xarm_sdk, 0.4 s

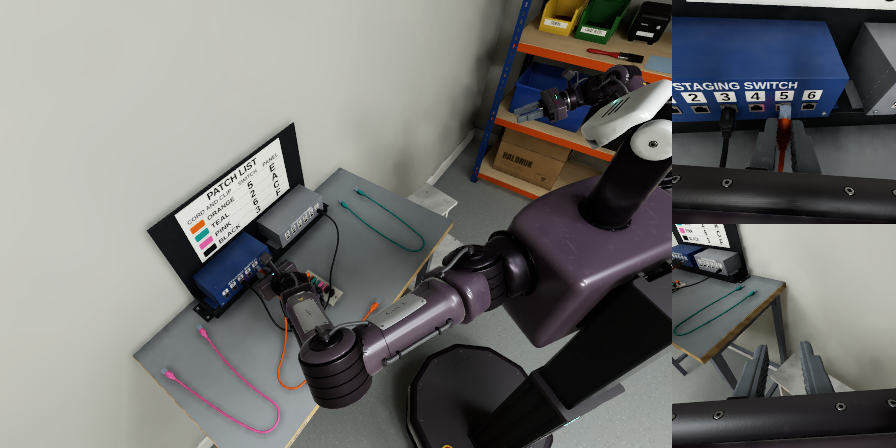R 582 -343 234, 41 82 -39, 89 -45 0, 30. L 457 582 68, 77 31 -56, 38 -93 0, 13. Base. Camera -181 560 965, 61 -20 -76, -37 -93 -6
right.set_servo_cartesian([582.2, -342.7, 234.0, -179.4, -66.8, 62.6])
right.set_gripper_position(234)
left.set_servo_cartesian([457.3, 582.5, 68.4, 179.8, -56.1, 22.4])
left.set_gripper_position(98)
base.move(0.0, 0.0, 0.0)

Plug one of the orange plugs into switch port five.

right.set_servo_cartesian([581.7, -343.2, 234.1, -179.5, -66.8, 62.7])
left.set_servo_cartesian([458.7, 584.6, 66.1, 179.8, -56.1, 22.4])
left.set_gripper_position(0)
